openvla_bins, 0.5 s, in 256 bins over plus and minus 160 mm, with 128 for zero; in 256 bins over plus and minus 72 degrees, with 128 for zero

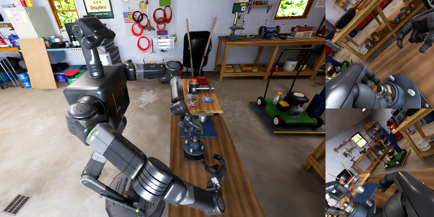R 241 259 753, -27 -40 88, 96 -19 20, 55, tips 15 12 125, 23 82 126, 7 82 125, -10 40 66, -21 40 59. L 193 169 863, 4 82 58, -99 -6 16, 12, tips 24 -26 124, 15 -63 126, 7 -44 66, -10 -40 59, -21 -39 53. Base. Camera 776, -4 -82 -57

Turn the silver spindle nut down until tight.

128 128 128 128 128 128 146 128 128 128 128 128 128 128 128 128 128 128 128 128 128 128 128 128 127 129 142 137 0 123 131 129 128 128 128 128 127 126 128 126 126 128 127 127 128 128 128
